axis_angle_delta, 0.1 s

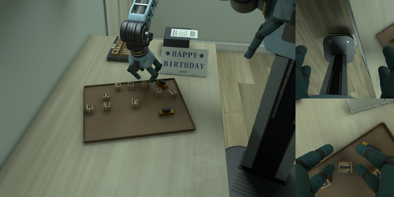R 231 -495 55, -42 -3 -91, -8 100 0, 34, tips 19 -25 131, 19 25 131, -19 25 131, -19 -25 131. L 404 -80 326, 0 0 -100, 0 -100 0, 112, tips 19 66 131, 19 -66 131, -19 -66 131, -19 66 131. Base. Camera 1010 -82 629, -70 -37 -61, -47 88 1

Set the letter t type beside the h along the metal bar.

right position: 0.0 0.0 -1.5; rotation: 0.02 -0.54 0.84 0.1; middle: 0.0 0.0 0.0; ring: 0.0 0.1 -0.1
left position: 0.0 0.0 0.0; rotation: -0.72 -0.69 -0.02 0.1
base: 0.0 0.0 0.0
